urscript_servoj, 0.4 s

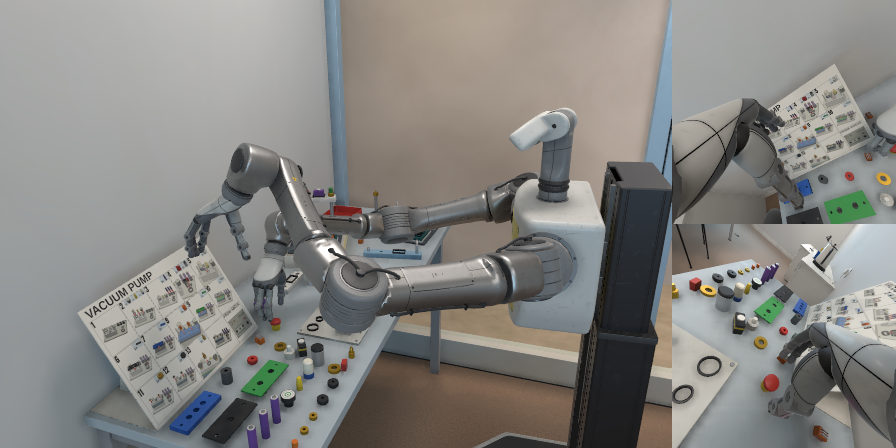R joints 73 12 -40 59 78 -77 -36, 740 91 846, -1 0 -100, 8 100 0, 67, tips 12 9 134, 26 92 136, 7 93 135, -11 43 71. L joints 80 61 -45 93 69 -90 45, 743 302 1112, 0 0 -100, -100 0 0, 104, tips 9 10 133, 25 -112 135, 6 -113 135, -11 -113 131. Torso joints 596. Base. Camera 145 1240 1583, 31 -88 -36, -95 -31 -5
servoj([1.2719, 0.2077, -0.7005, 1.0284, 1.3607, -1.3418, -0.6340]) # right
rq_move(90) # right
set_thumb([0.012, 0.009, 0.134]) # right
set_index([0.026, 0.092, 0.136]) # right
set_middle([0.007, 0.093, 0.135]) # right
set_ring([-0.011, 0.043, 0.071]) # right
servoj([1.3975, 1.0715, -0.7902, 1.6288, 1.2036, -1.5672, 0.7827]) # left
rq_move(0) # left
set_thumb([0.009, 0.010, 0.133]) # left
set_index([0.025, -0.112, 0.135]) # left
set_middle([0.006, -0.113, 0.135]) # left
set_ring([-0.011, -0.113, 0.131]) # left
set_torso([0.596])
set_base([0.000, 0.000, 0.0000])

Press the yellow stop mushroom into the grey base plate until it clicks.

servoj([1.2802, 0.1960, -0.7026, 1.0048, 1.3589, -1.3325, -0.6559]) # right
set_index([0.026, 0.093, 0.136]) # right
set_ring([-0.011, 0.044, 0.070]) # right
set_base([0.000, 0.000, 0.0004])
